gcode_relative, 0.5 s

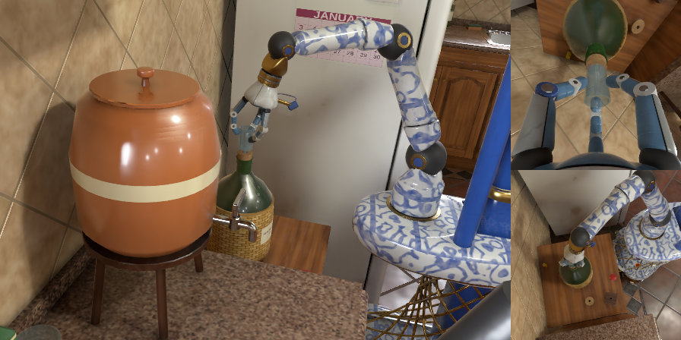R 560 137 387, 28 10 -96, 23 96 16, 33, tips 0 -23 146, 22 13 146, -22 13 146. Base. Camera 343 1416 959, 13 -88 -47, -98 -18 8

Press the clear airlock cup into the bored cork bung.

G91 G1 X0.4 Y0.3 Z-8.2 A0.0 B0.0 C0.0 S18.7
